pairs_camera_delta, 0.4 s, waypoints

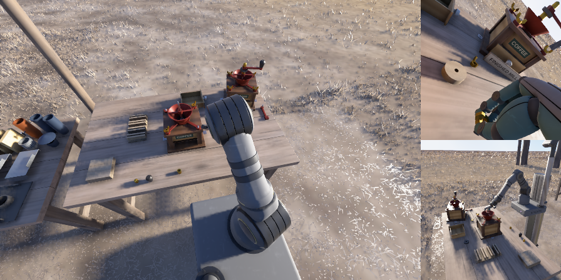R 72 -43 861, 1 55 83, 43 -76 49, 5, tips 14 27 105, 23 42 105, 3 48 106. Base. Head -11 54. Camera 1525, 0 -58 -81

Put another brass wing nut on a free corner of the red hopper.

position x=-56 y=-39 z=-75 rotation rx=-0.1 ry=+0.0 rz=-0.1 grip=-5 thumb thumb_x=+3 thumb_y=+18 thumb_z=-6 index index_x=-7 index_y=-10 index_z=-5 middle middle_x=+0 middle_y=-8 middle_z=-4 | base forward=+0 left=+0 turn_left=+0.0 | head pan=+0.0 tilt=-0.2
